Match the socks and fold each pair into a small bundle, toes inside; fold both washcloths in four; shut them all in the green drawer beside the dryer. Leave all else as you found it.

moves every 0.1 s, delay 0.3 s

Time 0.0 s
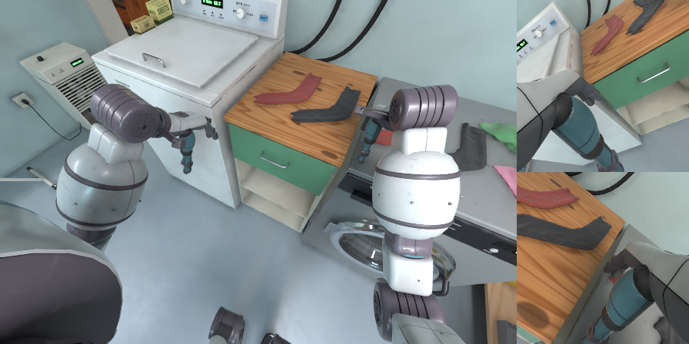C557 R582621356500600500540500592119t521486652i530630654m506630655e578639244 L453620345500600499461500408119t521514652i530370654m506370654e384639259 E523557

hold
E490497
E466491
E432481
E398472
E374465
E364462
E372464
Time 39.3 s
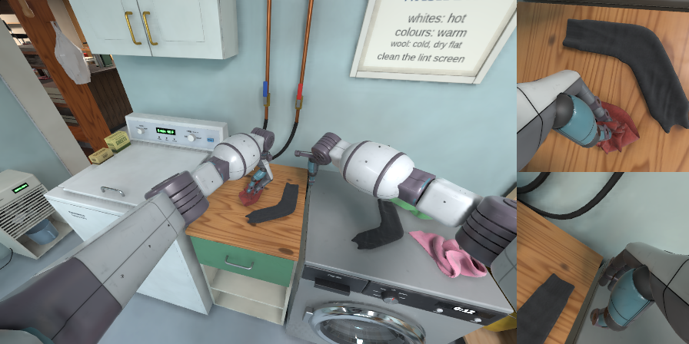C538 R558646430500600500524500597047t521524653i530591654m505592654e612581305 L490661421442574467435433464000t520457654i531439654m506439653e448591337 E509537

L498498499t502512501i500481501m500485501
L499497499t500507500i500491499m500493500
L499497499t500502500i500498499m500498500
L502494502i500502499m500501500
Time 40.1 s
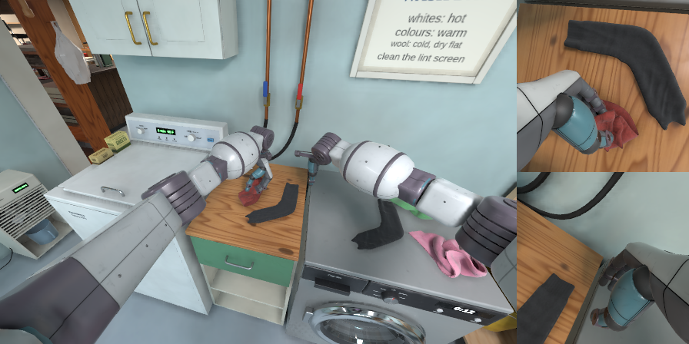C538 R558646430500600500524500597047t521524653i530591654m505592654e612581304 L490659421442575467435433464025t521465653i530419655m506419654e446591337 E509537

L509489505
L505493503
hold
hold
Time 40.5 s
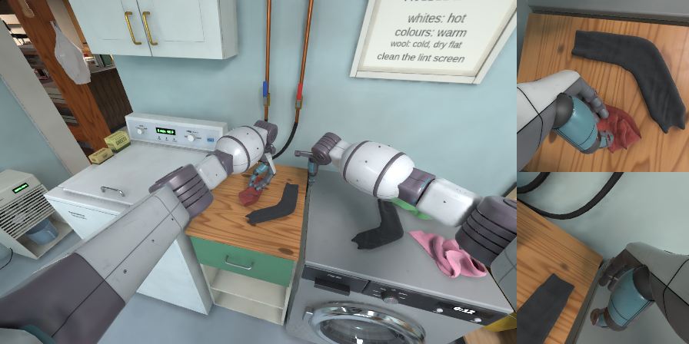C538 R558646430500600500524500597047t521524653i530591654m505592654e612581305 L494654423442574467435433464025t521465653i530419655m506419654e451587338 E509537

hold
hold
L498496500501500498500t500501500i500499500m500499500
L496492500503500495500t500505500i500496500m500495500e475504500
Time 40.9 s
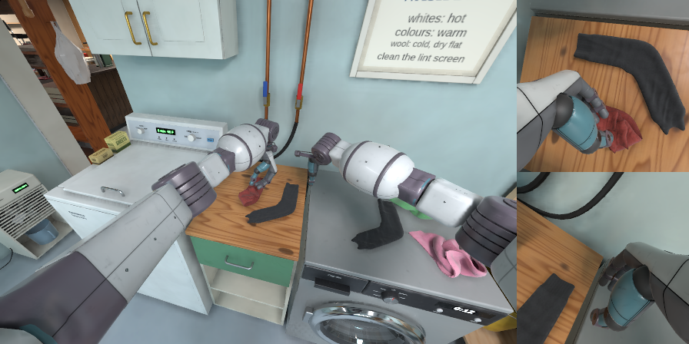C538 R558646430500600500524500597047t521524653i530591654m505592654e612581304 L495653423442574467435433464025t521465653i530419655m506419654e453585339 E509537

L491486499504501492500t500508500i500492500m500492500e459509499
L486483498505502490500t500509500i500491500m500491500e451512496
L481482495506502487500e445517491
L479479494507503486500
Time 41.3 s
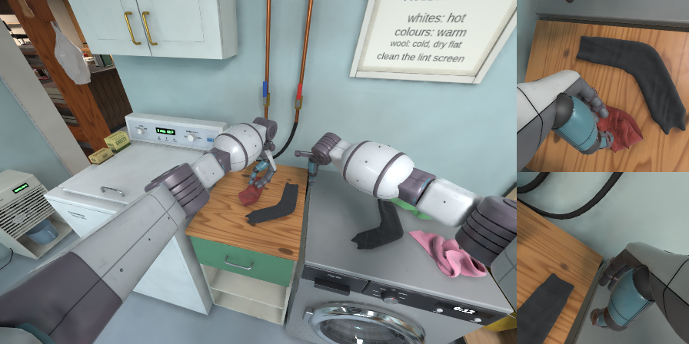C538 R558646430499600500524500597047t521524653i530591654m505592654e611581304 L494651424445578470432437463030t521467653i530417655m506417654e448586339 E509537

L477478492507503486500
L476483488506503486500t500501500
L473485484505502487500
L470484480505502488500
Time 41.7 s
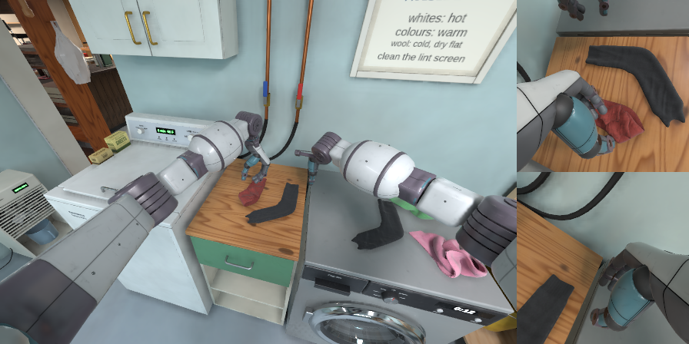C538 R558645430500600500524500597047t521524653i530591654m505592654e612581304 L488643422458588480421453460045t521474653i530409655m506409654e428592336 E509537

L468485474504502488500
L465486469504503488500
L462487464504503488500
L460488460504502488500
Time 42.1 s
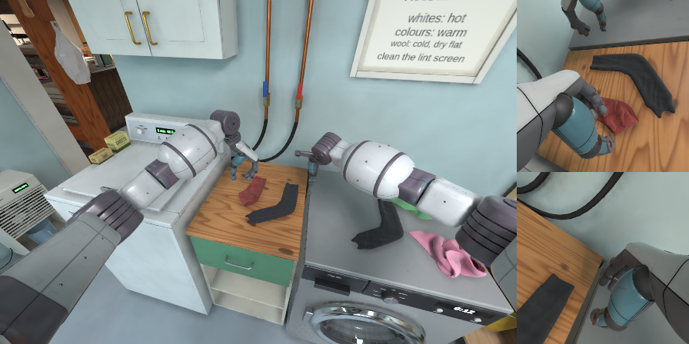C538 R558646430500600500524500597047t521524653i530591654m505592654e612581304 L478637416473596489413471460045t521475653i530409655m506409654e407598328 E509537

L461490459504502488500e442508454
L464492461503502490500
L471494468502502492500
L478497476501501494500
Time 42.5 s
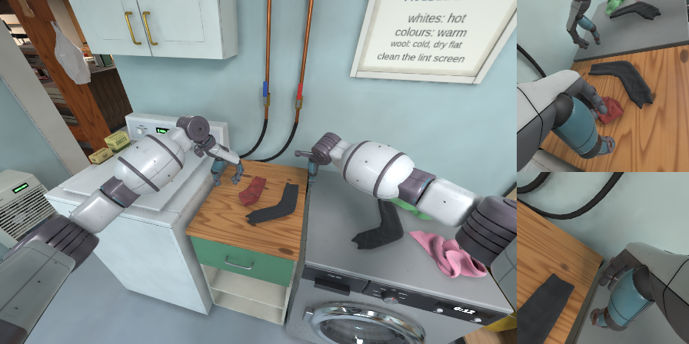C538 R558646430499600500524500597047t521524653i530591654m505592654e612581304 L464632402489599496408488462045t521475653i530409655m506409654e384605313 E509537

L488499487
hold
hold
hold
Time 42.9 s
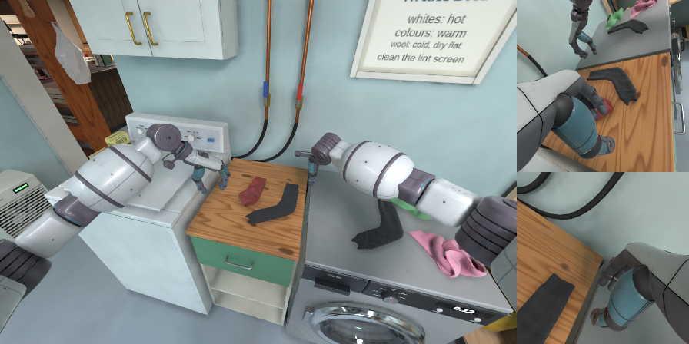C538 R558646430500600500524500597047t521524653i530591654m505592654e612581305 L453629390499600500407500463045t521475653i530409655m506409654e367606298 E509537

L500500500
R503499499 L502500503500499500500t500498500i500501500
R510499498 L507502510500497500500t500494500i500503500m500502500
R519499496 L514504520500493500500t500498500i500501500m500501500
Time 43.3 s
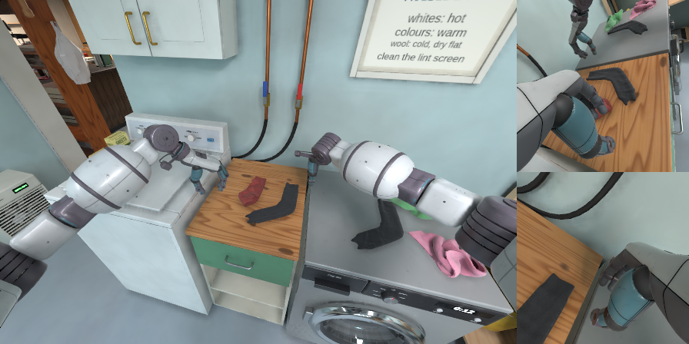C538 R558646430500600500524500597047t521524653i530591654m505592654e611581304 L453629390500600500407499463045t521475653i530409655m506409654e365606296 E509537

R527499495 L521505529500490500500t500496500i500503500m500502500
R535498493 L526506535500488501500t500502500i500499500
R540498492 L529509539500486501500
R542499490e525495482 L529510540500484501500i500499500
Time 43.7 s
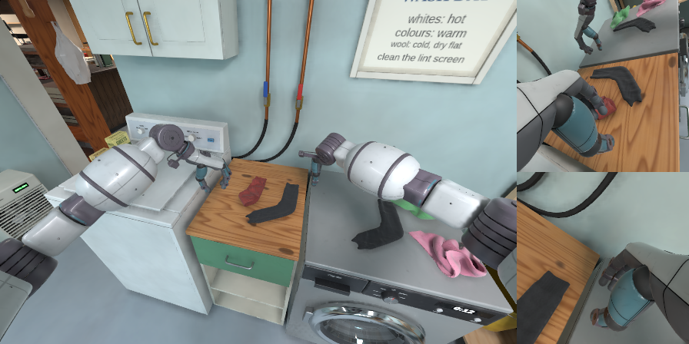C538 R563646429500600500523500597047t522524653i530591654m506592654e614581303 L457630395500600499409500458040t521472653i530411655m506410654e369606299 E509537

R543499489e524494482 L529510539500484501500m500499500
R543499489e523494481 L528511538501484501500
R544498490e522496481 L527511536501484501500
R544500489e521497481 L526514534501484501500
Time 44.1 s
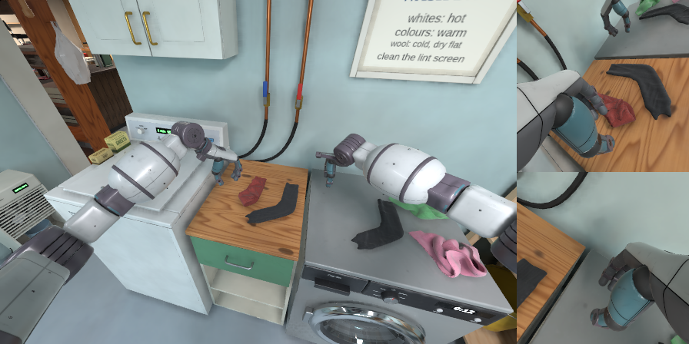C538 R578645425500600500523500597047t522524653i530591654m506592654e622580296 L468634410499600497419498441042t521473653i530411655m506411654e382608308 E509537

R544501488e520497480 L525515532501484501500
R544499489e519495480 L524513531501485501500
R545500488e518496480 L523513529501487501500
R545504487e517498480 L522517527500489501500
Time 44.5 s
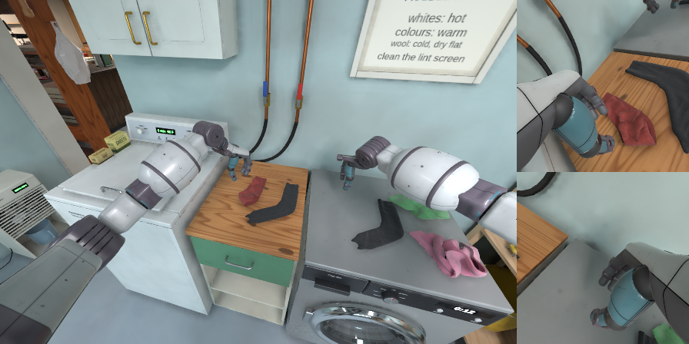C538 R596645420500600500524500597047t522524653i530591654m505592654e631578289 L478639424499600496434496425042t521473653i530411655m506410654e396609317 E509537

R545503487e517497480 L522518527500489501500
R546503487500499500500e516496480 L521518526501489501500
R547505486e515497480 L520519524501490501500
R545505486 L518519521500490501500
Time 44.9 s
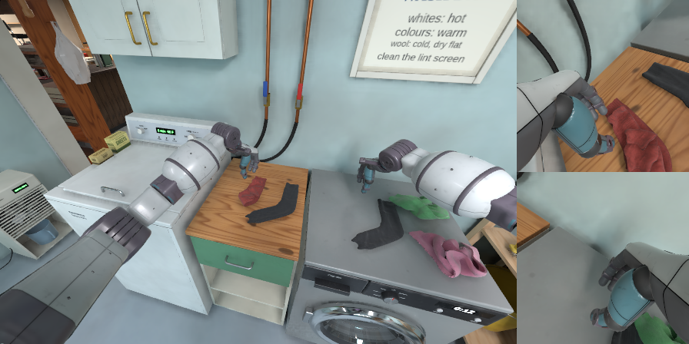C538 R614645416500600500523500597047t522524653i530591654m505592654e639577281 L488645435498600495448495415042t521473653i530411655m506410654e410609323 E509537

R541504487 L516518519500491501500
R535504489 L513516515501492500500
R527504492 L509513511501494500500
R516503495 L505508507501496500500
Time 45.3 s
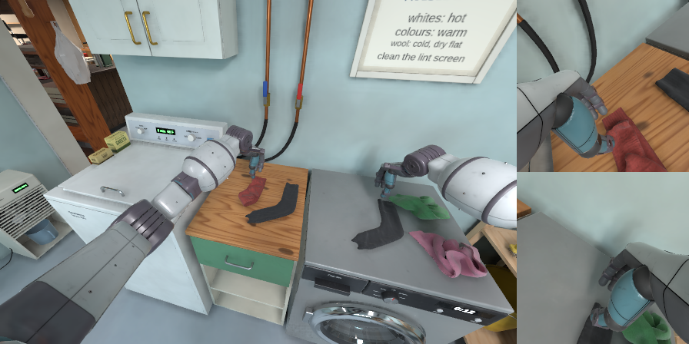C538 R632647410500600500522500597047t521524653i530591654m505592654e645576273 L495652444498600494461493408042t521473653i530411655m506410654e424607328 E509537

hold
R501500499
hold
hold
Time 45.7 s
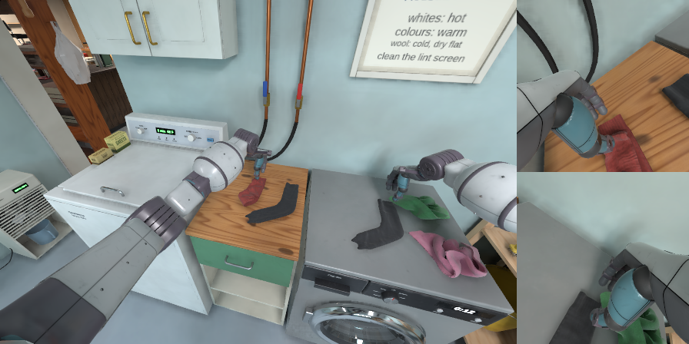C538 R641648407500600500522501597047t521524653i530591654m505592654e647576269 L499656448498600494467494406042t521473653i530411655m506410654e432606329 E509537

L500503500
L500506499
L500511499
L500513498
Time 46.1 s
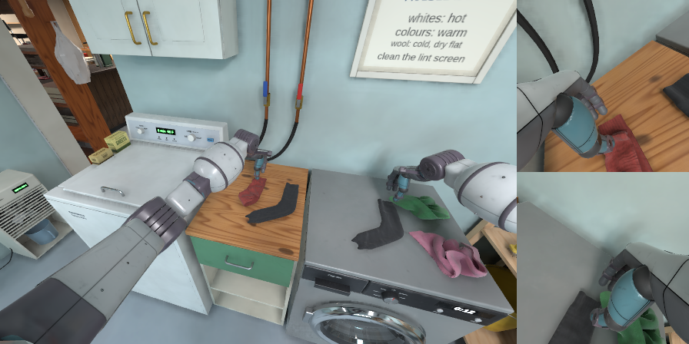C538 R642648407500600500523500597047t521524653i530591654m505592654e648576268 L499657448498600494467494406042t521473653i530411655m506410654e432606329 E509537

L500514498
L500514498
L500512499
L500509499
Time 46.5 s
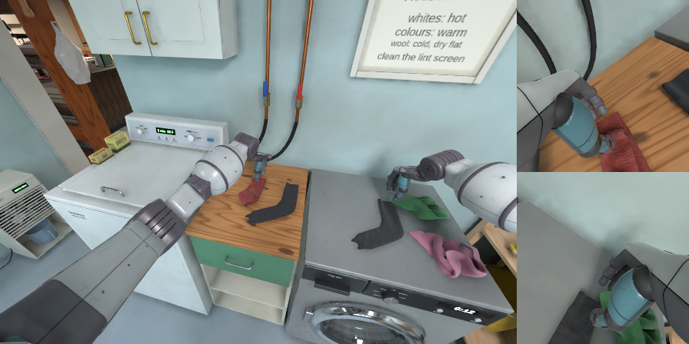C538 R642648407500600500523500597047t521524653i530591654m505592654e648576268 L499661448498600494467494406042t521473653i530411655m506410654e432607328 E509537

L500504499
hold
hold
L500502500
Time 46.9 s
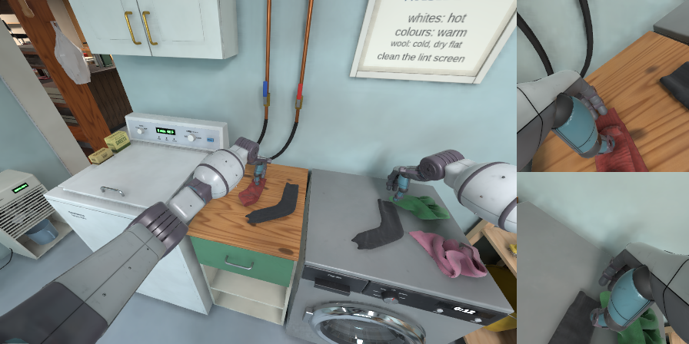C538 R641648407500600500523500597047t521524653i530591654m505592654e648576268 L499665447498600494467494406042t521473653i530411655m506411654e433609327 E509537

hold
Lm500500501
L500503500
hold
L500504500
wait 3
Lt500497500i500502500m500502501
Lt500495500i500505500m500505500
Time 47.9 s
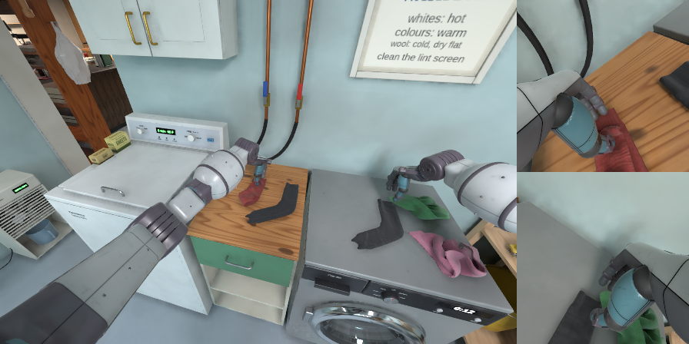C538 R642648407500600500523500597047t521524653i530591654m505592654e648576269 L499665448498600495467495406042t521473653i530411655m506411654e433609328 E509537

Lt500495500
Lt500495500i500505500m500504500
Lt500495500i500505500m500504501
Lt500495500i500505500m500504501
Lt500495500i500505500m500504501
Lt500495500i500505500m500504500
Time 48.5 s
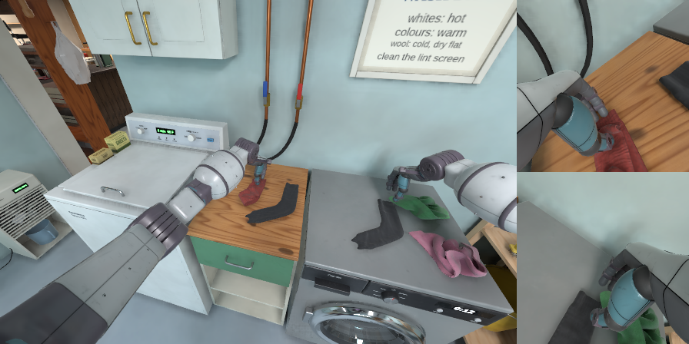C538 R641648407500600500523500597047t521524653i530591654m505592654e647576269 L499665448498600495467495406032t521469653i529416655m506417654e433610327 E509537

Lt500495500i500505500m500504500
Lt500494500i500505500m500504500
Lt500494500i500505500m500504501
Lt500493500i500505500m500504501
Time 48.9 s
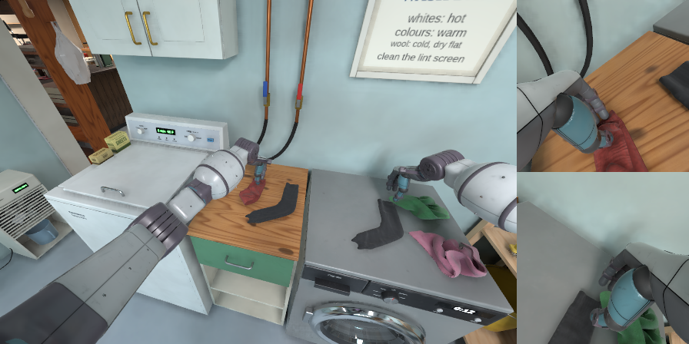C538 R642648407500600500523500597047t521524653i530591654m505592654e648576269 L499665448498600495467494406022t521464654i529422655m506422654e433609328 E509537

Lt500493499i500505500m500504500
Lt500492499i500506500m500505500
Lt500492499i500506500m500505500
Lt501498499i500507499m500505500
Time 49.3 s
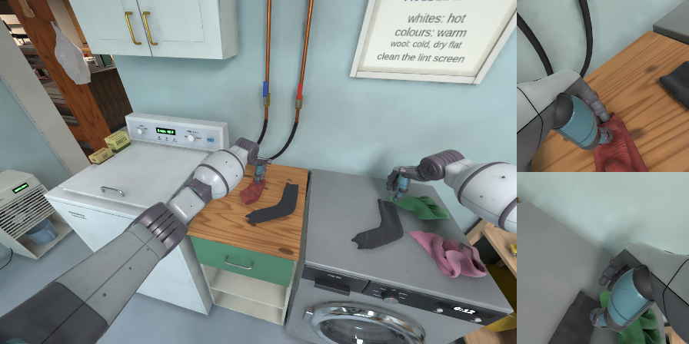C538 R642648407500600500523500597047t521524653i530591654m505592654e648576269 L499665448498600494467494406011t521459654i529428655m506427655e433609328 E509537

L499503500i500508499m500505500
L499503499i500508499m500506500
L499503497i500502499m500505500
L499503497499499501500t500494499i500505499m500501500
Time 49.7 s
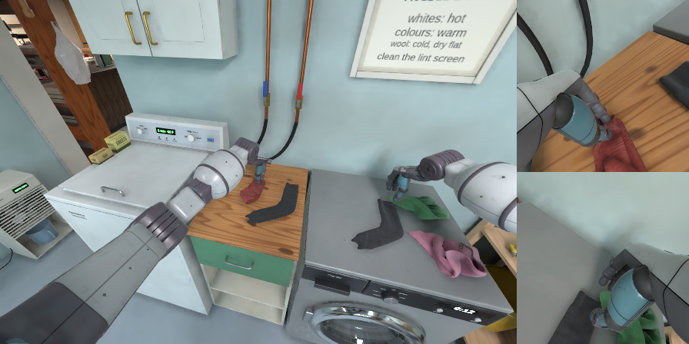C538 R642648407500600500523500597047t521524653i530591654m505592654e648576269 L499665448498600494467494406004t521457654i530432656m506432655e433609328 E509537

L498503496t501483495i500511496m500503497
L498503497499500500500t503474491i499518493m501506496
L498504497t503470489i498521491m501509495
L498503497499500500500
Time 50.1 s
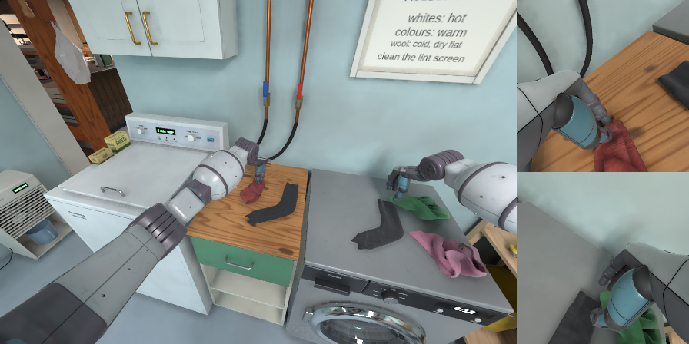C538 R642648407500600500523500597047t521524653i530591654m505592654e648576268 L499665447498600494468494406003t521459654i530435655m506437655e432610327 E509537

L498503496
L498503496t503471489i494518492
L498503497499500501500
L499503497
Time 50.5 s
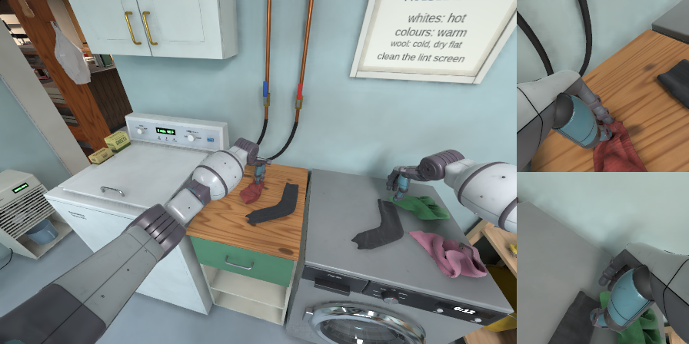C538 R642648407500600500523500597047t521524653i530591654m505592654e648576268 L498665446498600493468493406000t521456653i535438655m506436654e432610327 E509537

L499503497i500520491
L498503496499500500500i502521491
hold
L499503498
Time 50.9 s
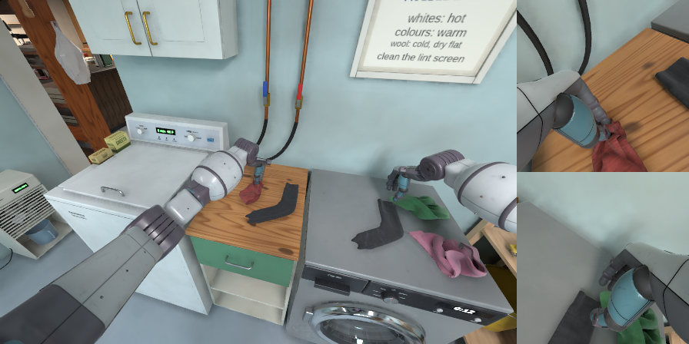C538 R642648407500600500523500597047t521524653i530591654m505592654e648576269 L498665444497600493468492406000t518456653i527436655m506436654e431611326 E509537

hold
hold
hold
L499499498500501500500
L498495497502501500500
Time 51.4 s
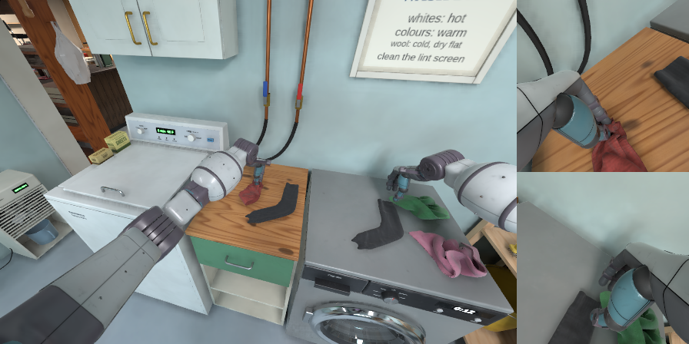C538 R642648407500600500523500597047t521524653i530591654m505592654e648576268 L497665443497600492468492406000t519456653i529437655m506436654e430611326 E509537

L497489496503501499500
L496484495504501498500e482502495
L495482493505503498500
L495484491506505497500
L494487489506505497500
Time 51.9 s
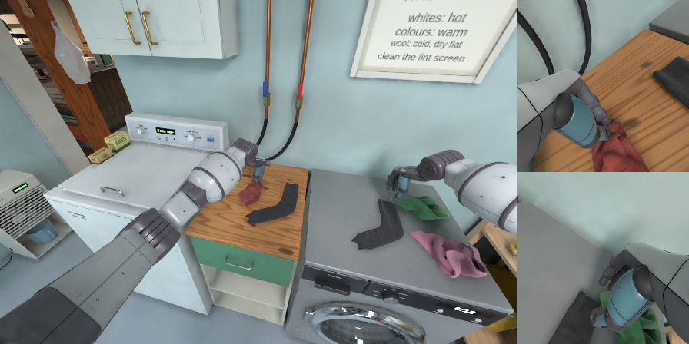C538 R641648407500600500523501597047t521524653i530591654m506592654e647576268 L497663442498600494467494406000t519456653i529437655m506436654e427612325 E509537

L493487489506505497500
L494488490505504498500
L494493492503503498500
L498496495
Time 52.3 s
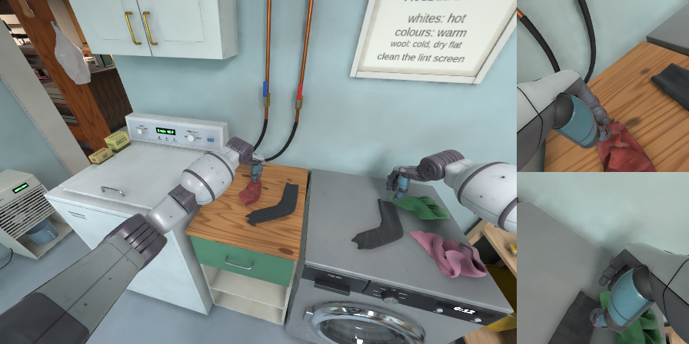C538 R642648407500600500523501597047t521524653i530591654m505592654e648576268 L495657440501600503462503407000t519456653i529437655m506436654e418615321 E509537

hold
L500501500500500500500
hold
hold
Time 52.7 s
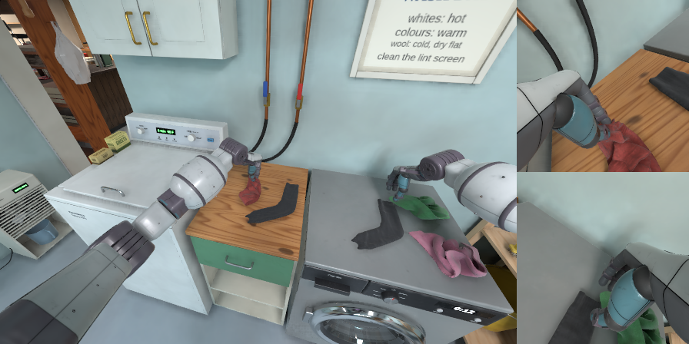C538 R642648407500600500523500597047t521524653i530591654m505592654e648576268 L493653437504600508458509409000t519455653i529436655m506436654e412617318 E509537

L500500500
hold
L499499498501502500500
L497498495502503499500
L494497492504505498500
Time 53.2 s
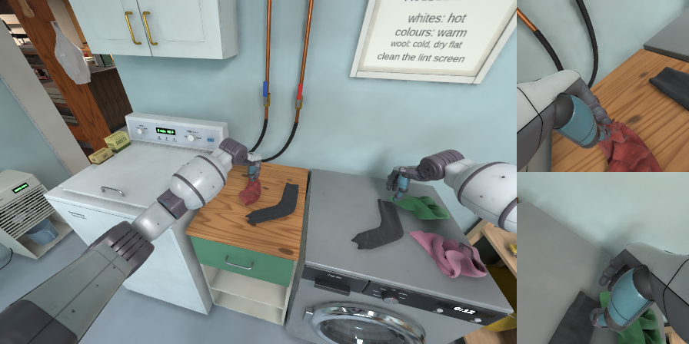C538 R642648407500600500523500597047t521524653i530591654m505592654e648576268 L493653436504600508458509409000t519455653i529436655m506436654e412617318 E509537

L492496489505507497500
L490496487506509496500
L489497485506509496500
L489498485506509496500
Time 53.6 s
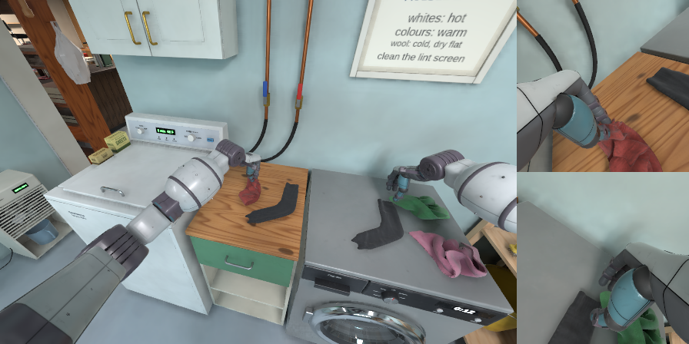C538 R641648407500600500523501597047t521524653i530591654m505592654e647576268 L492652434506599512454513412000t519455653i529436655m506436654e408618316 E509537

L489500485506510496500
L488501486505510495500
L487503486505510495500
L488504487505510495500
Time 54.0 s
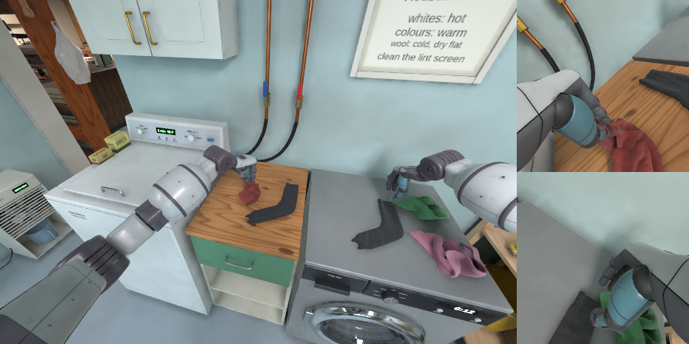C538 R642648407500600500523500597047t521524653i530591654m505592654e648576268 L488650429513597519444523420000t519455653i529436655m506436655e398620310 E509537

L487505487505510495500
L488506487504509495500
L489506488504508496500
L490508489503507496500
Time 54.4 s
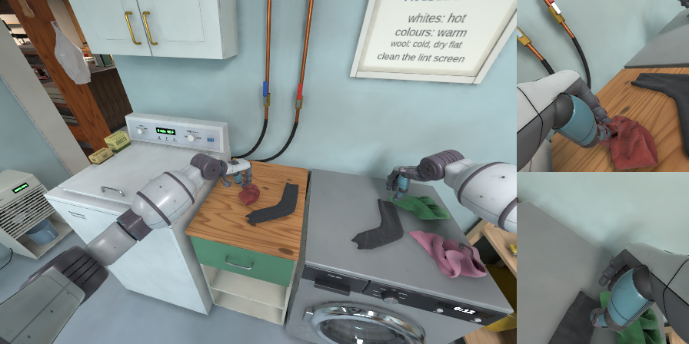C538 R642648407500600500523500597047t521524653i530591654m505592654e648576268 L483651424522595524436533431000t519455653i529436655m506436655e389621303 E509537

L491508491502506496500
L492508493501504497500
L495506495501503498500
hold
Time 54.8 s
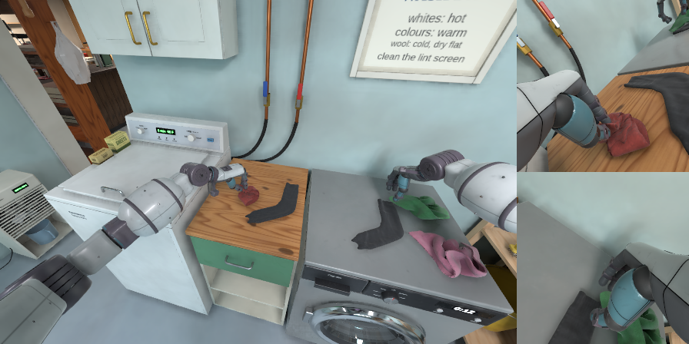C538 R642648407500600500523500597047t521524653i530591654m505592654e648576268 L479654419530592526431540440000t520455653i529436655m506436655e382621298 E509537

hold
L500500500
hold
hold
